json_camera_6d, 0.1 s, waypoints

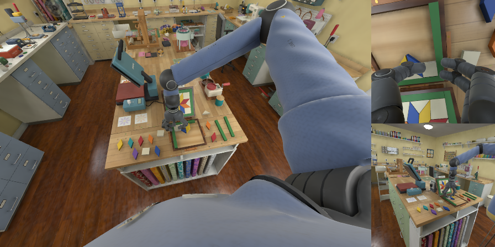R -67 33 816, 0 60 80, -100 1 -1, 30, tips 0 -27 158, 15 26 160, -15 25 160. Base. Head -12 52. Camera 718, 0 -60 -80
{"arm": {"position": [-0.067, 0.033, 0.816], "rotation": [0.011, 0.797, -0.604, -1.000, 0.009, -0.006], "gripper": 0.030, "thumb": [0.000, -0.027, 0.158], "index": [0.015, 0.026, 0.160], "middle": [-0.015, 0.025, 0.160]}, "base": [0.000, 0.000, 0.000], "head": [-0.217, 0.916]}

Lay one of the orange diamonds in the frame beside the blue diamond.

{"arm": {"position": [-0.177, 0.065, 0.792], "rotation": [0.266, 0.766, -0.585, -0.964, 0.213, -0.159], "gripper": 0.030, "thumb": [0.000, -0.027, 0.158], "index": [0.015, 0.025, 0.160], "middle": [-0.015, 0.025, 0.160]}, "base": [0.000, 0.000, 0.000], "head": [-0.209, 0.916]}
